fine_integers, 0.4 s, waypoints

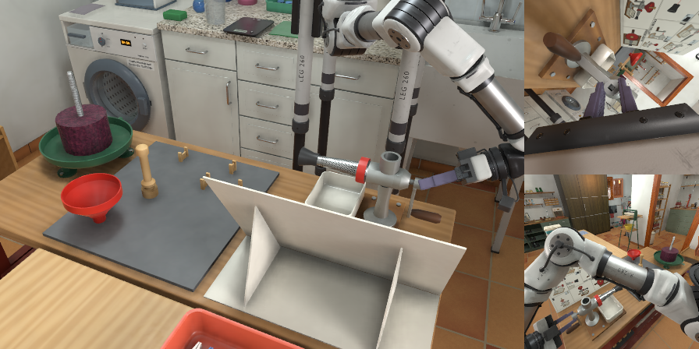R 553 277 976, 31 -86 -40, 80 1 61, 23. Base. Camera 1400 291 1558, -74 -34 -58, -41 91 -1
55264,27746,97593,16507,11214,-3255,2282,0,0,0

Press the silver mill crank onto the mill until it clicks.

55322,26940,97593,16511,11203,-3266,6,-1,2,-1
